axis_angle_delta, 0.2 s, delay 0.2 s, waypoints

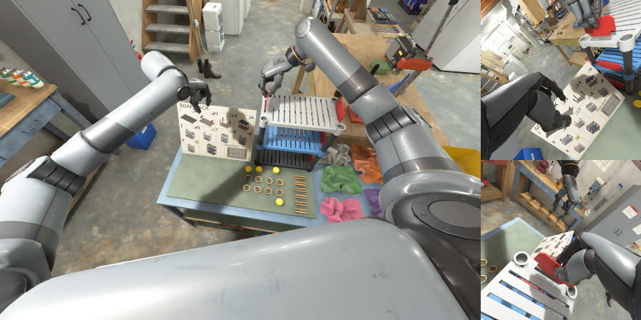R 656 -214 432, -1 5 -100, 30 95 4, 0, tips 17 39 123, 24 54 124, 6 53 124, -13 42 57. L 652 49 413, 2 0 -100, -80 60 -1, 19, tips 17 -22 124, 26 -71 125, 6 -44 75, -13 -40 66. Base. Head -10 59. Camera 117 -11 856, 51 -9 -86, -17 -99 0

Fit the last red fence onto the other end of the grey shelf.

right position: 0.0 0.1 -0.4; rotation: -0.07 -0.40 0.91 3.6; thumb: 0.3 1.8 -0.7; index: -0.1 -1.0 -0.4; middle: 0.0 -0.8 -0.5; ring: 0.0 -0.1 0.0
left position: 0.0 0.0 0.0; gripper: 1.9; thumb: -0.1 0.0 0.0; index: 0.0 -0.1 0.0; middle: 0.0 0.0 0.0; ring: 0.0 0.0 0.0
base: 0.0 0.0 0.0
head: 0.2 -0.1
